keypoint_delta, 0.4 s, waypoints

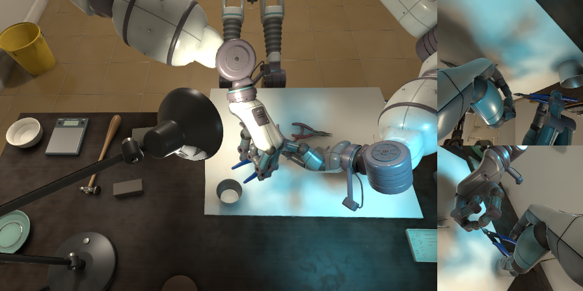R 57 630 303, -18 94 -30, 57 -15 -81, 30, tips 22 22 153, 22 90 155, 9 54 86. L 122 638 364, -89 -4 45, -13 -94 -33, 0, tips 24 -48 133, 27 -69 134, 9 -54 85. Camera 741, -4 87 50, 100 5 0

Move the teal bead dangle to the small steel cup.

R501495500508497489491502513t500504499i500495499m500500500 L500503500500492500500491501t500499499i500501499m500500500
